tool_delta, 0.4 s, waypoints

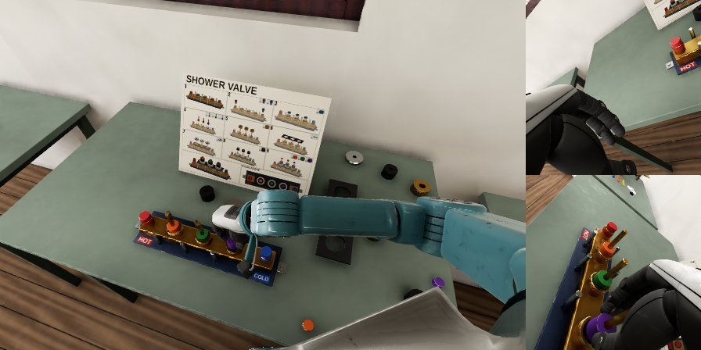R -69 533 255, 0 100 0, -80 0 60, 21, tips 15 28 124, 23 64 125, 6 64 125. L -471 442 90, 0 100 0, 18 0 -98, 29, tips 15 -25 124, 24 -69 125, 7 -69 126. Base. Head -19 50. Camera 621, 0 77 64, 100 0 0

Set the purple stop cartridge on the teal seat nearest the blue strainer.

R500501506500500500485t501515496i499494498m500493497 L500500500t500500500i500500500 B500500500
